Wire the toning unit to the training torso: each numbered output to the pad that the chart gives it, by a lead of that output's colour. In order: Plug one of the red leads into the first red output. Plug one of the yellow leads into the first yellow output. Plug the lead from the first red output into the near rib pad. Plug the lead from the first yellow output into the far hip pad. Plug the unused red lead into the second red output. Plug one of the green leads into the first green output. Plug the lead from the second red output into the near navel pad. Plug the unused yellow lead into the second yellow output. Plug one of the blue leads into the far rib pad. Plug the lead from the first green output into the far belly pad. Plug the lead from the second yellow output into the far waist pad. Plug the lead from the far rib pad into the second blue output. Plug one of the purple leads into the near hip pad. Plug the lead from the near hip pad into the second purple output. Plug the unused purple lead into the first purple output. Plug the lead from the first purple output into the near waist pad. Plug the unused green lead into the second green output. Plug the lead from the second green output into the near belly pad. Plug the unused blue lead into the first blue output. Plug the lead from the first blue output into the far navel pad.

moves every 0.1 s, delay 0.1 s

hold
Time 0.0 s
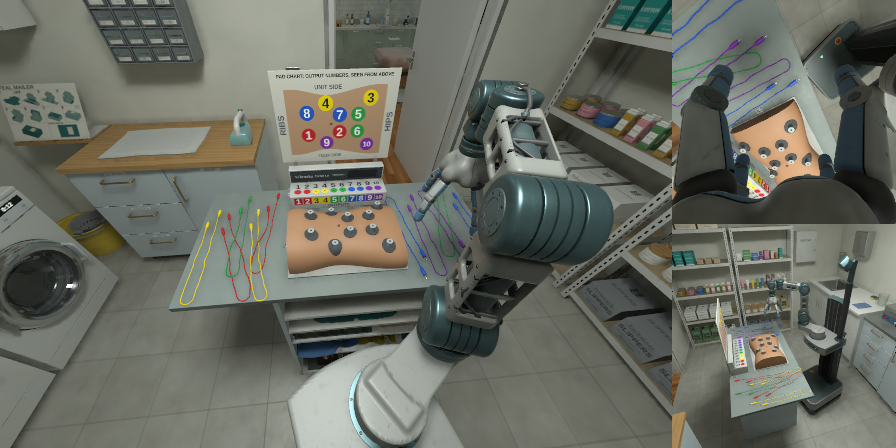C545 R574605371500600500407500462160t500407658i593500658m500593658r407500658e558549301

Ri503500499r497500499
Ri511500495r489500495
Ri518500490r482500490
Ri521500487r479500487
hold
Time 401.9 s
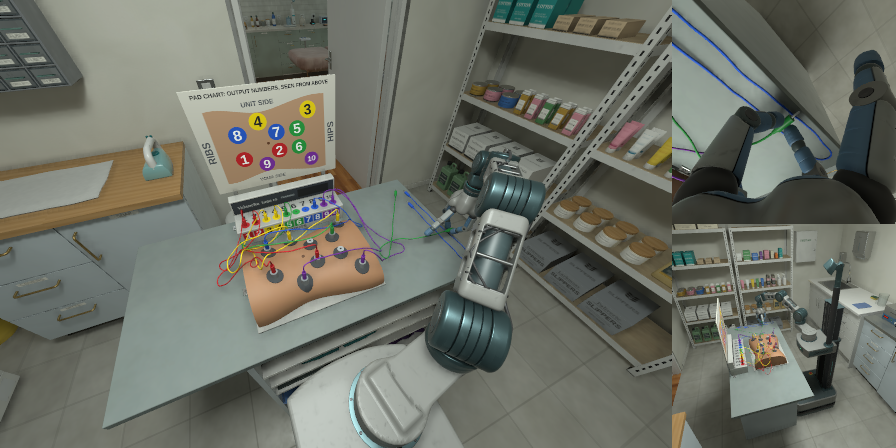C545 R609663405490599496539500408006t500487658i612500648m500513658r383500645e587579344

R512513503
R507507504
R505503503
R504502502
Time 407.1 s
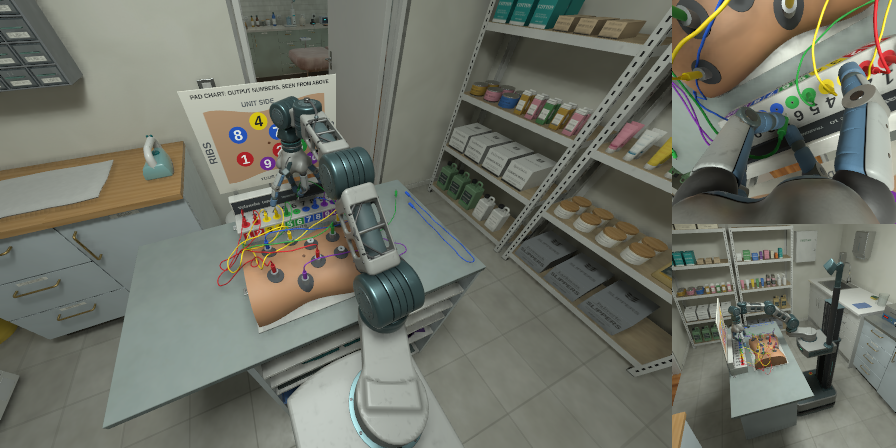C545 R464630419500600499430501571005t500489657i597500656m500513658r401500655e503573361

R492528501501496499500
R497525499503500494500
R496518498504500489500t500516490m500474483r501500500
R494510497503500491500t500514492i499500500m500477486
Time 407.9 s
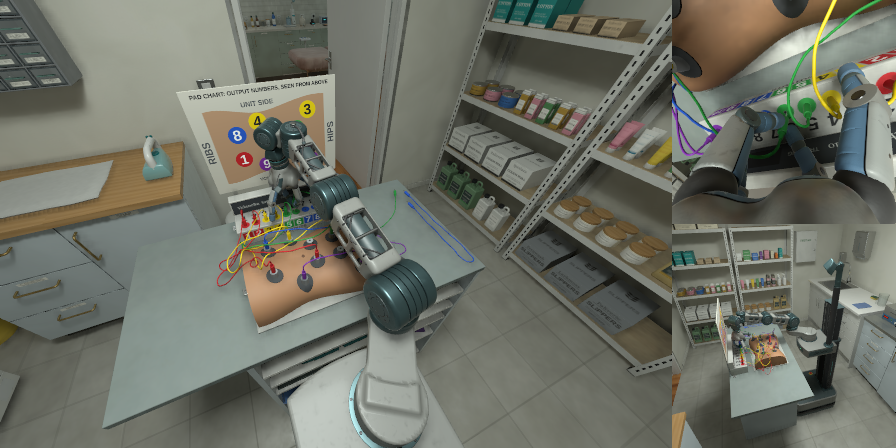C545 R461641418512599504428506569006t500488657i596500656m500513658r403500656e499594367

Ri501500500m500485492
R501500501501500500500
R503504501504500503500
R504508500506500505500
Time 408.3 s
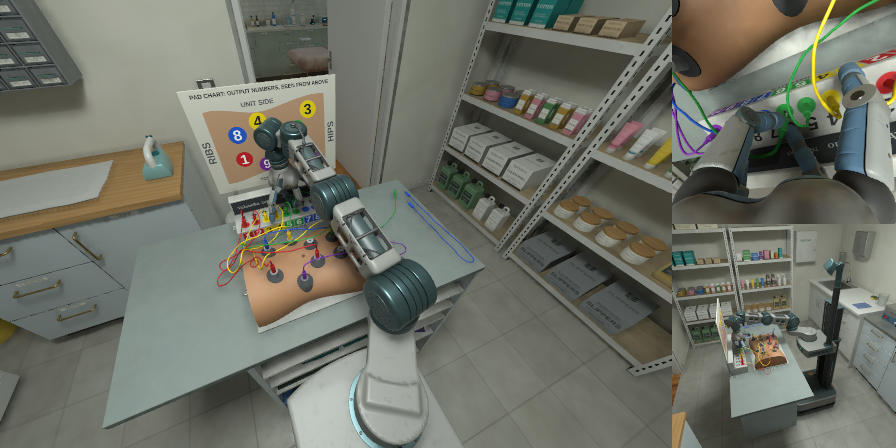C545 R462642419511599506427504569006t500488657i597500656m500513658r403500656e501595367

R505506500505500504500t500510495m500484491r499500499
R501505500t500509496m500485492e505502501
R499504500e501497502
R500503500t500509495e500500501
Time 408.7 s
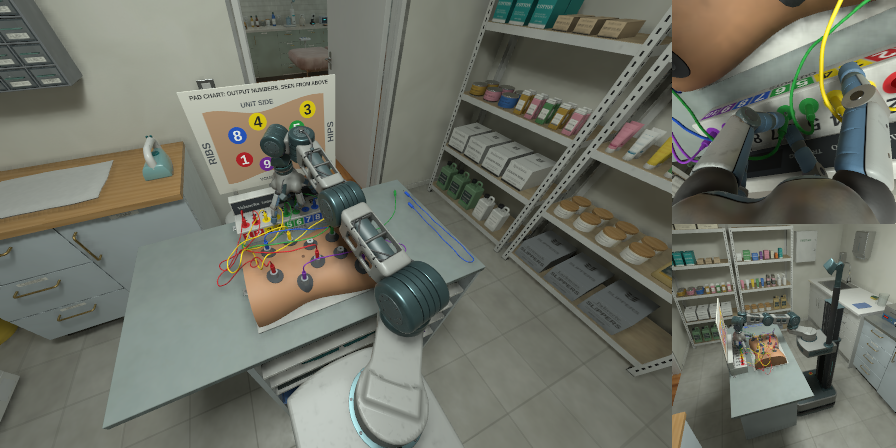C545 R462644419508599511427498569006t500488657i597500656m500513658r403500656e504598367

Rt500510495m500484491
Rt500509495m500485492
hold
hold
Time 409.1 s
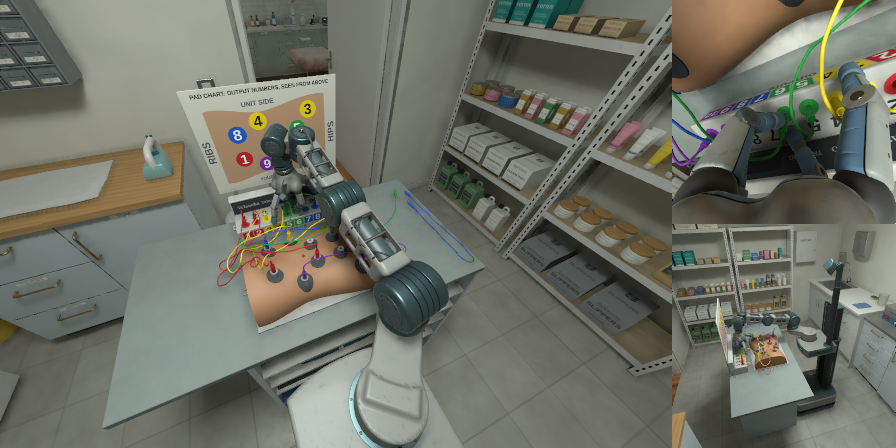C545 R462644419508599511427498569006t500488657i597500656m500513658r403500655e503598367

R500502500
R499504499
R499504498m500483491
R499504498t500511494m500481489
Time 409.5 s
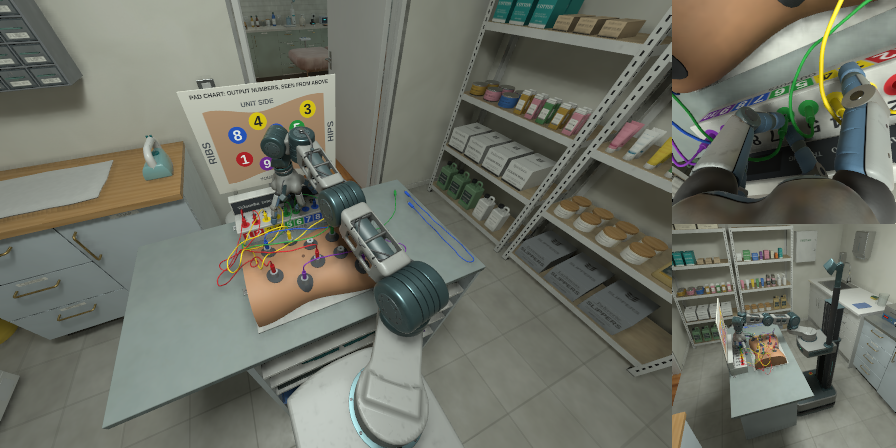C545 R462645418507599511427498569005t500488657i597500656m500513658r403500655e503599367

Rt500513493m500478487
R499503500499500500500t500515491m500475484
R499503500t500517490m500473482
Rt500518489m500470480
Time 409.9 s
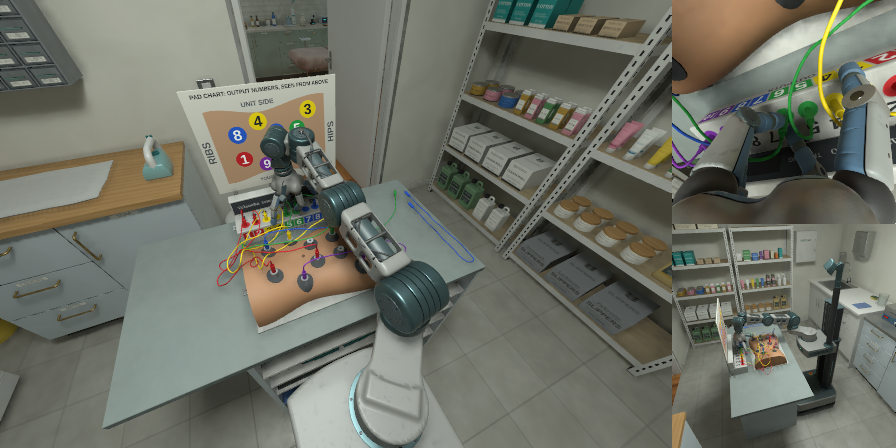C545 R462645418507599511427498569005t500489656i597500656m500513657r403500655e503599367

hold
R500503500t500520487m500468477
R501505500t500522486m500465475
R501507501m500465474
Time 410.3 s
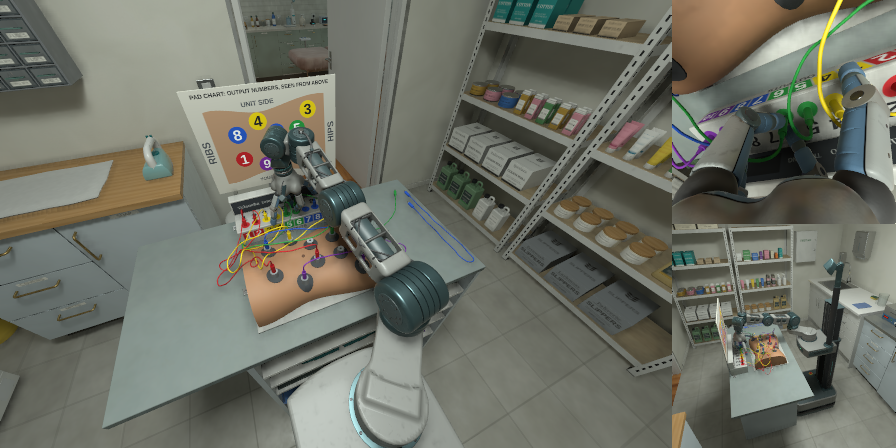C545 R462645418507599511427498569004t500489656i597500656m500513657r403500655e503599367

R501508501
R500508500
R500510500
R500511500
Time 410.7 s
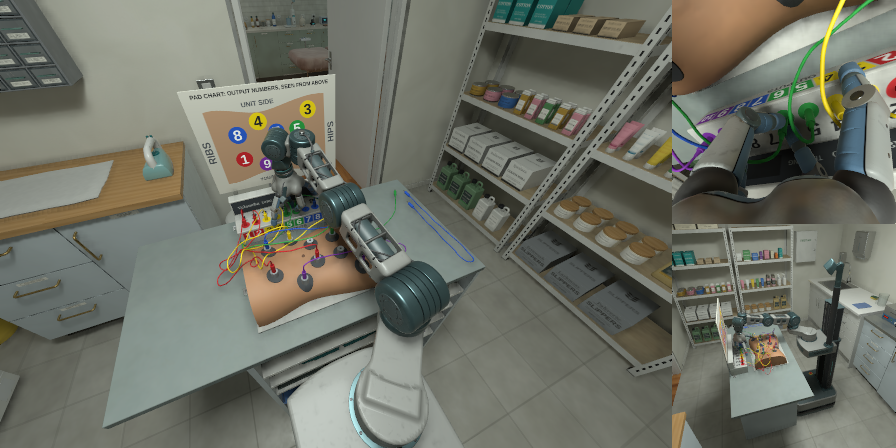C545 R462647419507599511427498569004t500490656i597500656m500513657r403500655e503601367

R500513500
R501512501
R501511501
R501510501
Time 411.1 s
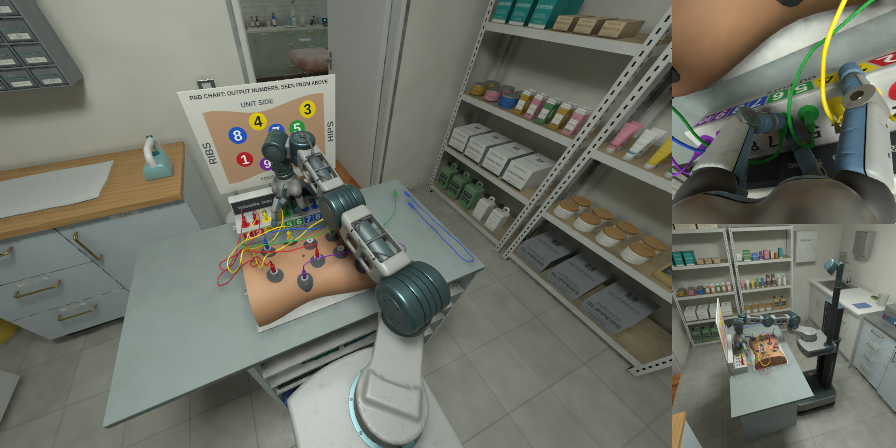C545 R462648419507599511427497569004t500490656i597500656m500512657r403500655e503602368

R501506501
R501503501
R501500501
R501499501
R501499501
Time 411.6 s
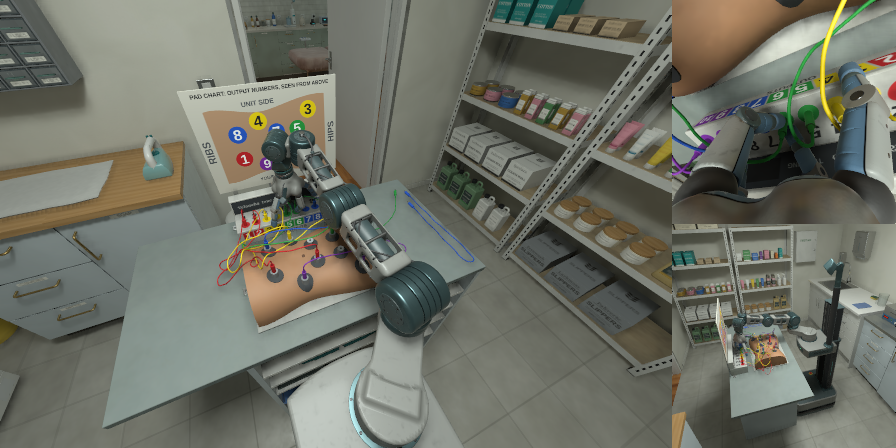C545 R462647418507599510427498569004t500489656i597500656m500512657r403500655e504600367

hold
hold
R501498501
hold
hold
R500500500
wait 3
Rt500514492m500478486
Rt500502499m500496498
Rt500498500m500502500
Rt500496500m500503500
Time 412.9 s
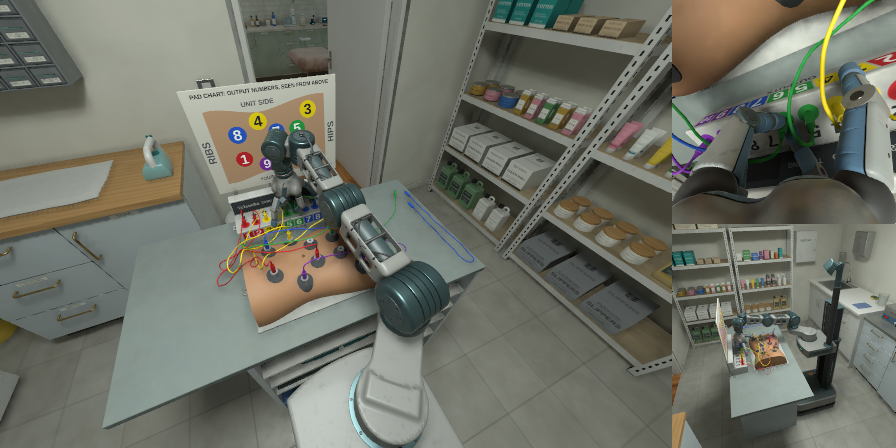C545 R462647418507599510427498569007t500488657i597500656m500514658r403500655e503600367

Rt500496499m500504499
Rt500497500
Rt500498500i508500496m500502500r492500496
Rt500498501i515500492r486500492
